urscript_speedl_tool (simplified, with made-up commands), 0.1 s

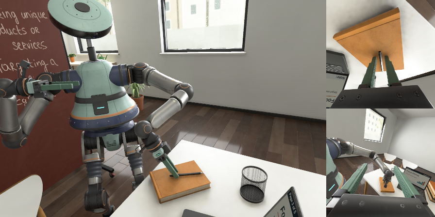R -353 162 695, 98 7 17, 18 -13 -98, 80. L 10 538 618, 48 87 -7, -3 10 99, 24. Camera 1331, -3 38 93, 100 7 0

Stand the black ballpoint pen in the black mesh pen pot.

right: speedl(in_tool([0.000, 0.000, 0.000, 0.00, 0.00, 0.00]), a=5)
right: rq_move(0)
left: speedl(in_tool([0.000, 0.000, 0.000, 0.00, 0.00, 0.00]), a=5)
left: rq_move(255)
